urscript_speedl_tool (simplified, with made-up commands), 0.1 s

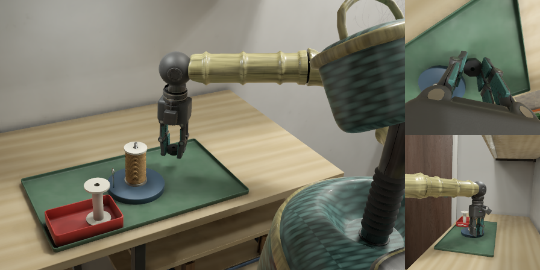R -37 734 1226, 0 100 0, 97 0 -23, 32. Camera 805, 3 49 87, 100 -6 0

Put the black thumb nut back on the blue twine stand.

speedl(in_tool([-0.005, 0.000, -0.192, 0.01, 0.00, -1.30]), a=5)
rq_move(205)
